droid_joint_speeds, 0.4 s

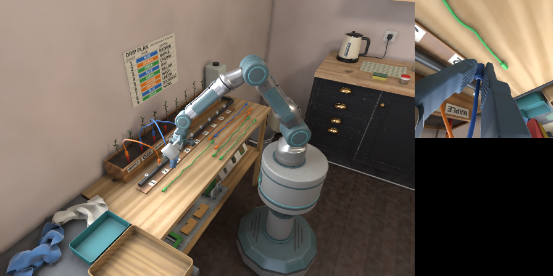R joints -20 30 102 19 32 -10, 594 254 92, 21 27 -94, -28 94 20, 12. Torso joints 92. Base. Camera 170 1177 1001, 21 -78 -60, -97 -25 -1

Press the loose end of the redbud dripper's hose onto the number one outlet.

[-0.42, 0.27, -0.42, -1.25, 0.00, 1.90, 1.00, 0.000, 0.000, 0.000, 0.000]
